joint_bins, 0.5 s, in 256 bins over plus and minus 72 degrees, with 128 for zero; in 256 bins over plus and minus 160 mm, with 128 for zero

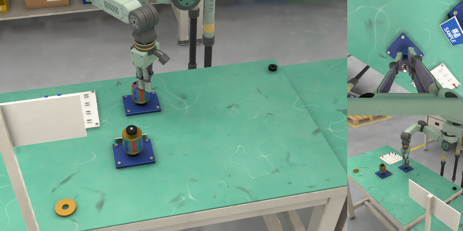R joints 92 102 -79 119 -74 93 -15, 581 -208 106, 0 0 -100, 70 -72 0, 12. Torso joints 618. Base. Camera 1831 -388 1088, -73 16 -67, 21 98 0

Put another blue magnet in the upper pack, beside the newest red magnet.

128 128 128 128 128 128 128 49 128 128 128 128
